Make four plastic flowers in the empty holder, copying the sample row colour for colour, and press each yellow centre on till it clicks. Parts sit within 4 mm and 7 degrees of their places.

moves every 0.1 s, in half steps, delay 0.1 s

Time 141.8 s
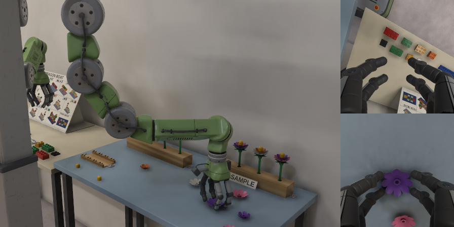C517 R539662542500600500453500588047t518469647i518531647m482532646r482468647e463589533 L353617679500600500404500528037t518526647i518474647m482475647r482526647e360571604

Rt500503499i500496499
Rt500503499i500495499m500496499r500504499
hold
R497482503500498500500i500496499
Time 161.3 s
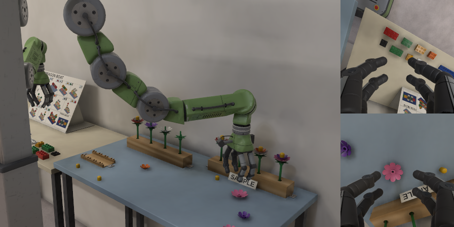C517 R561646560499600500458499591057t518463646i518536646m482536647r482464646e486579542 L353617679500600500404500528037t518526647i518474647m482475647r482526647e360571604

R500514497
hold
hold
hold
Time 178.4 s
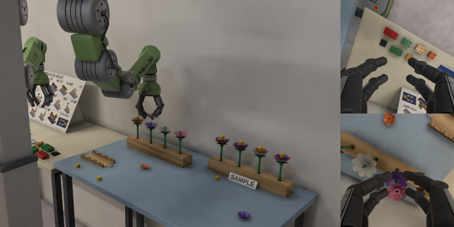C517 R479622653500600500402500522019t518483645i518518645m482523647r482475646e455572580 L353618679500600500404500528037t518526647i518474647m482475647r482526647e360571604

R501500496
hold
hold
R501500496
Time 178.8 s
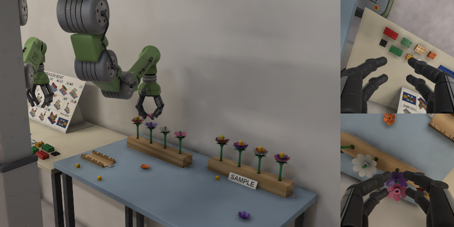C517 R479622652500600500402500522019t518483645i518518645m482523647r482475646e455572580 L353618679500600500404500528037t518526647i518474647m482475647r482526647e360571604

R503500494
hold
hold
hold
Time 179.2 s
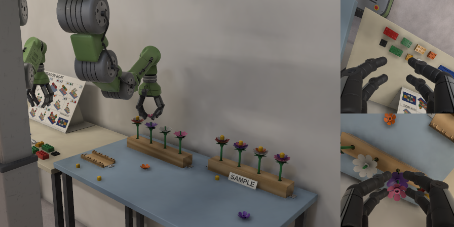C517 R479622652500600500402500522019t518483645i518518645m482523647r482475646e455573580 L353618679500600500404500528037t518526647i518474647m482475647r482526647e360571604

R499512499e500514503 Le500508503
R499526499500498500500
R498528496
R500520497
R498520496
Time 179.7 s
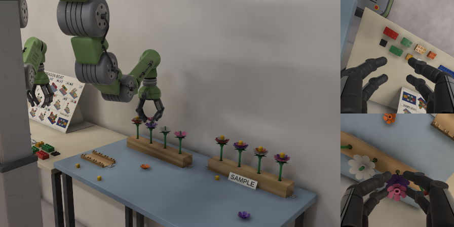C517 R479626652500600500402500521019t518483645i518518645m482523647r482475646e455575580 L353617679500600500404500528037t518526647i518474647m482475647r482526647e360572604

R500514497
R500506497
hold
hold
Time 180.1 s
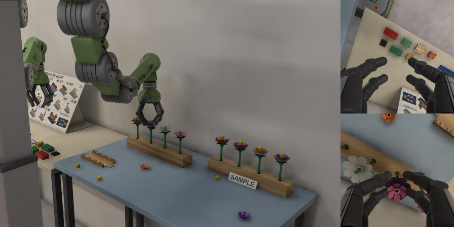C517 R479630652500600500402500521019t518483645i518518645m482523647r482475646e455576579 L353618679500600500404500528037t518526647i518474647m482475647r482526647e360572604

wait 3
R500498497
hold
hold
R500498497t500499500i500501501m500494499r500506499
Rt500494500i500505501m500499499r500501499
Rt500489501i500510502m500505500r500497500
R500498497t500489501i500511501m500507500r500495500
Ri500508501m500507500
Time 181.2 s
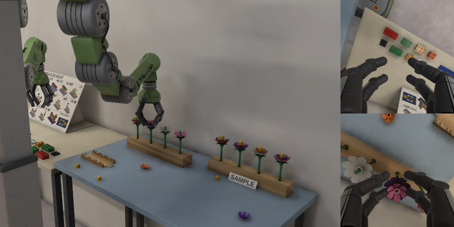C517 R479629652500600500402500521028t518478646i518522646m482524646r482474646e455576579 L353618679500600500404500528037t518526647i518474647m482475647r482526647e360572604

Ri500504500m500504500
Rm500501500
hold
R500496497
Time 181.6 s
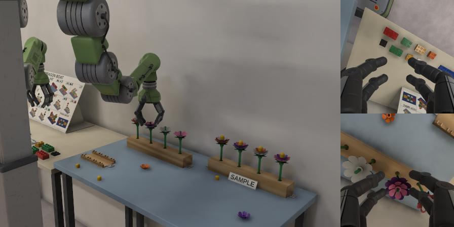C517 R478629652500600500402500521043t518471646i518529647m482530647r482471646e455576579 L353618679500600500404500528037t518526647i518474647m482475647r482526647e360572604

R500494497
R498480490500502500500
R496458477500504500500
R494464451500508500500
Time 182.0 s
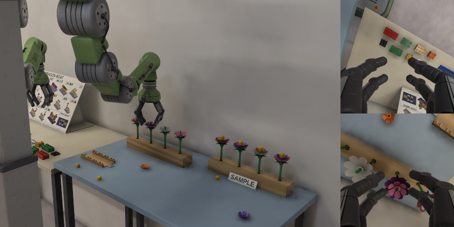C517 R478628652500600500402500521043t518471646i518530647m482530647r482471646e455576579 L353618679500600500404500528037t518526647i518474647m482475647r482526647e360572604

R492502418500512500500
R487534397499516501500
R487544391499516501500
R487548391500514500500
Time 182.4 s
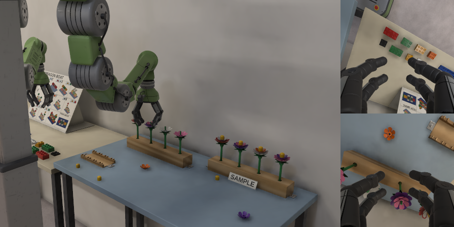C517 R477627638500600500404500529043t518471646i518530647m482530647r482471646e452582566 L353618679500600500404500528037t518526647i518474647m482475647r482526647e360572604

R488552393500514500500
R489562404499516501500
R491576422497516500500
R493578446497512500500
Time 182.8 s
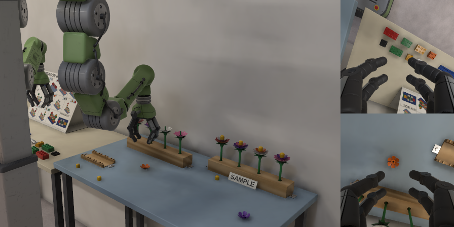C517 R474637616500600501408500539043t518471646i518530647m482530647r482471646e445590546 L353617679500600500404500528037t518526647i518474647m482475647r482526647e360572604

R496564472500508500500
R498542490500506500500
hold
hold
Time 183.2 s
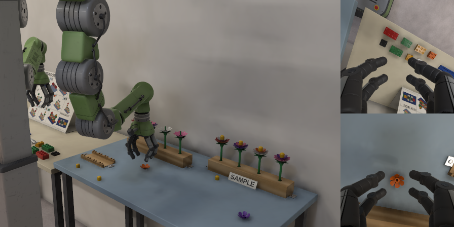C517 R473651609500600500411500546043t518471646i518530647m482530647r482471646e443593539 L353618679500600500404500528037t518526647i518474647m482475647r482526647e360572604

hold
hold
R501518499
R504536498
